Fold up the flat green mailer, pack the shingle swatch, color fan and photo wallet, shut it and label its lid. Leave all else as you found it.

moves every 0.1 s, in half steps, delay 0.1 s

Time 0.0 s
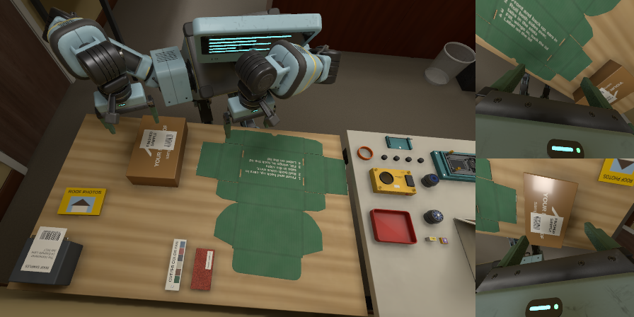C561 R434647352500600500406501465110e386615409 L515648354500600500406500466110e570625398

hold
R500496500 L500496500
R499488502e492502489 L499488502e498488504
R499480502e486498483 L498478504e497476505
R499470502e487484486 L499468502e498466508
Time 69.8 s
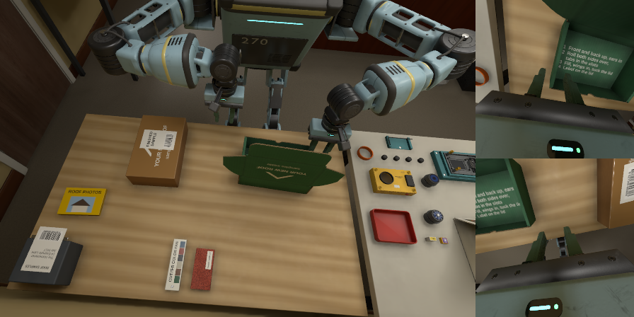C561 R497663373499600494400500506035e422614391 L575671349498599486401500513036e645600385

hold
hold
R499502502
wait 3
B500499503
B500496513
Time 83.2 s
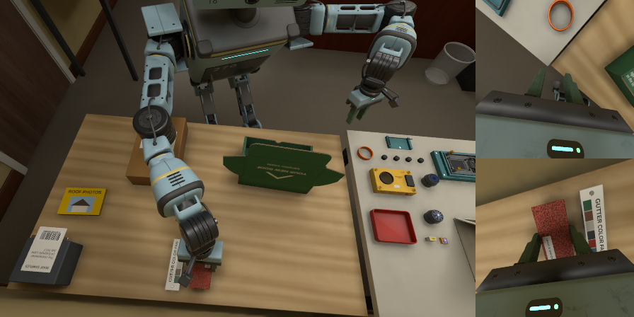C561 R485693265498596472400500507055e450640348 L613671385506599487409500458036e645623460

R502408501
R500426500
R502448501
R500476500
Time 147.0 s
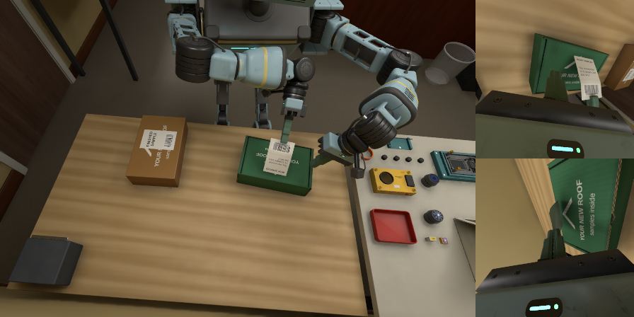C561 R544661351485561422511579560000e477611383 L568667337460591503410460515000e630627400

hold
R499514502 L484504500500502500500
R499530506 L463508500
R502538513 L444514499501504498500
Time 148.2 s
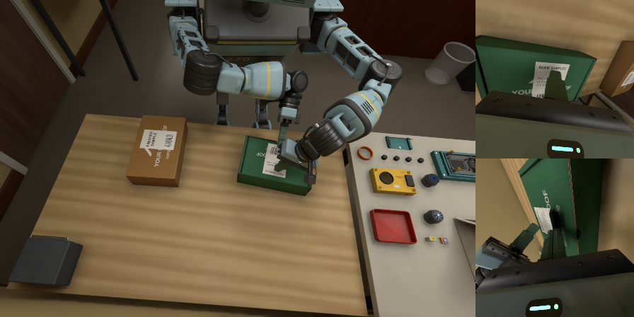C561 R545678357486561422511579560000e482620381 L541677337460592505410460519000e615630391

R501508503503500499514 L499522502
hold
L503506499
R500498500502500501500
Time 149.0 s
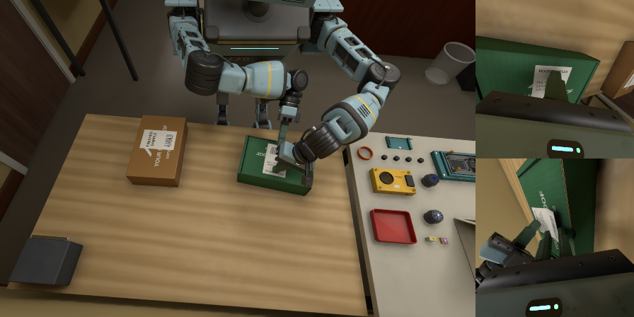C561 R546679359485562423511579561014e483621381 L541680338460591505411460519000e615632391

R442462539513500498540e450436504 L503504499
R410456531520502497538 L503490499
R391456520524502497500 L503478504
R383456514525500496500 L504482525
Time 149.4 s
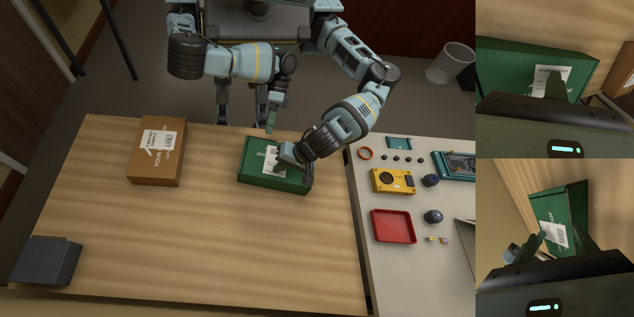C561 R532670369487570430513571569078e473609382 L541679338460591505410460519000e615632391

R385456515523500496500 L508500543
R408464514520500497500 L507516533
R438476509514500499500e421492516 L503524515
R467490502 L501520503
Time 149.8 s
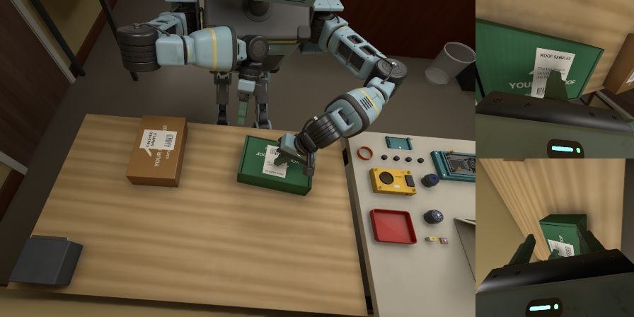C561 R510661372490581442515559579080e444606383 L542680344460592504410460519000e620631394

R488496500502502501500 L500504500
R498500499 L502490501
L502476505
L504480525
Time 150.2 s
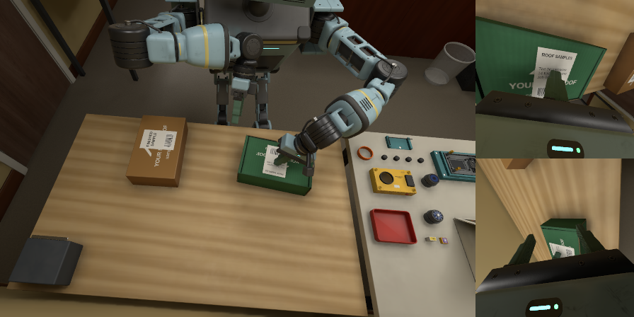C561 R507660372489582443515558580080e439605385 L542680345460592505410460519000e621632394

L506500542
L507518533
L504526514
L501520503e502500501
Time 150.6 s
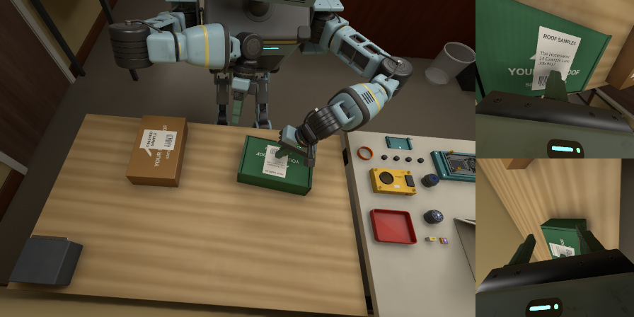C561 R507660372489582443515558580080e439605385 L544680351460592505410460519000e625631396

L500504500e498496499
L499488502e496494498
L500474504e503486504
L504480525
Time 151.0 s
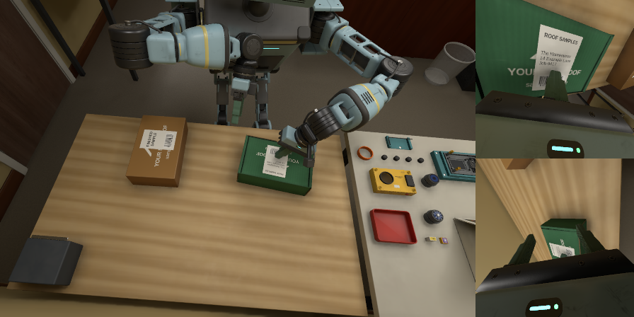C561 R507661372489582443515558580080e439605385 L544679352460592505410460519000e625631396

L508498543
L507518533
L502528513
L498520504
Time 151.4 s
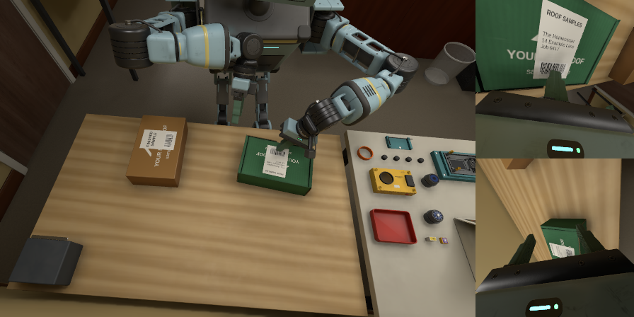C561 R507660372489582443515558580080e439605385 L545680358460592505410460519000e630630399

L500506500
hold
L500506500
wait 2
L504484500
L511458497501500498540
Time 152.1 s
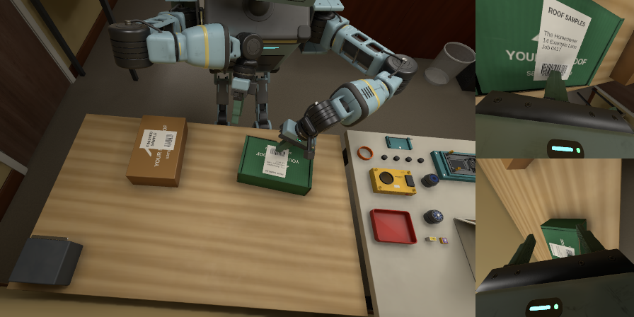C561 R507660372489582443515558580080e439605385 L545681358460592504410460519000e630631399

L531430494499500493540
L555416496499500486540e509448516
L584424500497500476540e516444525
L606440503496500466540e521446532
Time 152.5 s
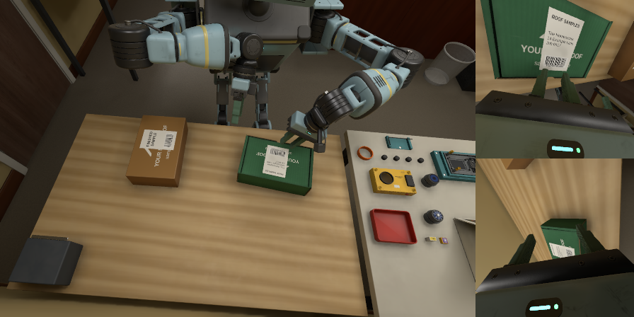C561 R507661372489582443515558580080e439605385 L552668357465594504408465519035e631624401

L613450502497500464531
L608452502497500464500
L588464502498500470500
L561476501498500478500
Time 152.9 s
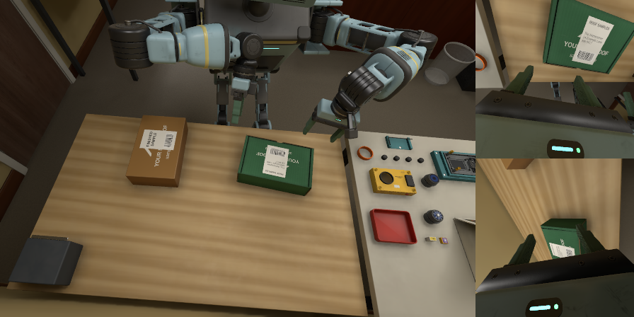C561 R507660372489582443515558580080e439605385 L575656358490599501403490520080e636614408

L532488499500500488500
hold
hold
L500502500
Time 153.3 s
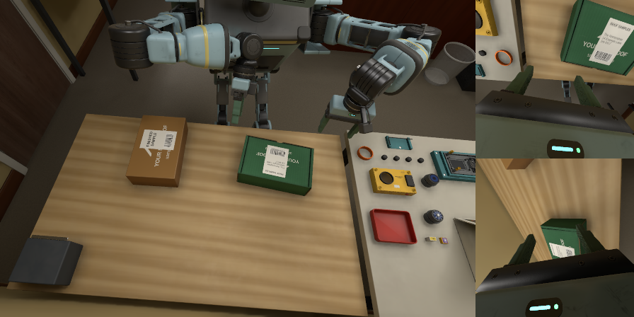C561 R507660372489582443515558580080e439605385 L583652358499600500402499520080e637612410

hold
hold
hold
hold
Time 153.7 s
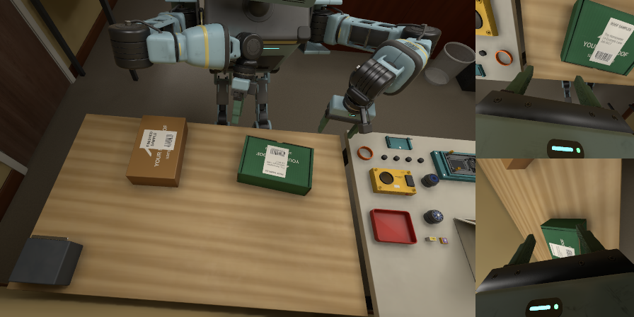C561 R507660372489582443515558580080e439605385 L583652358500600500402500520080e637612410

hold
hold
hold
hold
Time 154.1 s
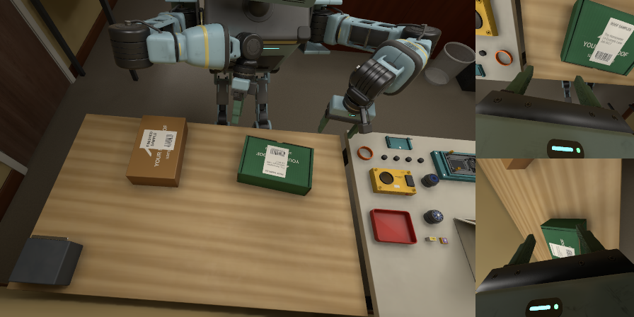C561 R507660372489582443515558580080e439605385 L583653358500600500402499520080e637612410

done
